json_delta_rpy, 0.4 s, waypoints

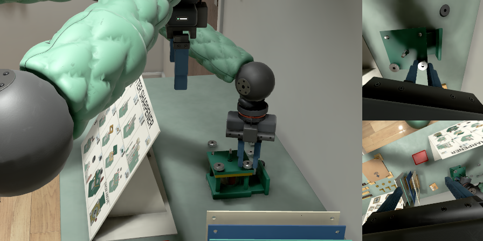R 722 -85 443, 0 0 -100, 0 100 0, 110. L 913 165 96, 0 0 -100, 97 -22 0, 23. Camera 647 -1041 845, 8 88 -46, 100 -7 2

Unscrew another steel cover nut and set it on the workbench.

{"right": {"position": {"x": -0.1, "y": 0.1, "z": -0.1}, "rotation": {"roll": -0.1, "pitch": 0.0, "yaw": 0.0}}, "left": {"position": {"x": 0.1, "y": 0.6, "z": -0.1}, "rotation": {"roll": 0.1, "pitch": 0.0, "yaw": 52.3}, "grip": 0.14}}
